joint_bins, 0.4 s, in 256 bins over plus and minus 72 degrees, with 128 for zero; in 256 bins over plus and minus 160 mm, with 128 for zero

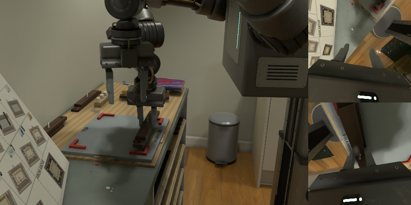R joints 101 -7 -117 113 -67 6 -55, 373 -40 63, -3 -17 -98, 99 -14 0, 29. L joints 132 33 -123 134 -61 19 112, 399 235 236, 0 0 -100, -96 -28 0, 62. Torso joints 801. Base. Camera 301 968 472, 5 -95 -32, -100 -5 1

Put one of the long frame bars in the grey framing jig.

125 128 126 127 129 125 127 0 128 128 128 128 128 128 128 143 128 128 128 128
